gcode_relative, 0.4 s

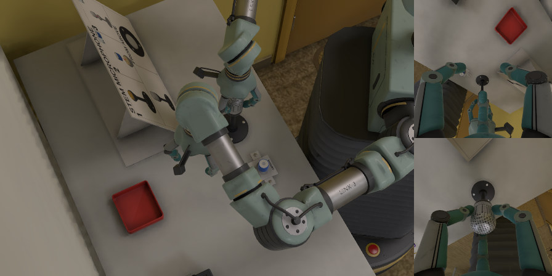R 430 84 160, 0 0 -100, -54 -84 0, 37, tips 0 -27 146, 23 13 146, -24 13 146. L 492 289 276, 0 0 -100, 97 24 0, 72, tips 0 44 147, 38 -22 147, -38 -22 147. Base. Camera 403 880 1687, 5 -41 -91, -99 -14 1

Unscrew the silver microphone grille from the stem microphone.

T1 G91 G1 X-0.4 Y-0.6 Z0.2 A-0.1 B0.0 C47.4 S22.3
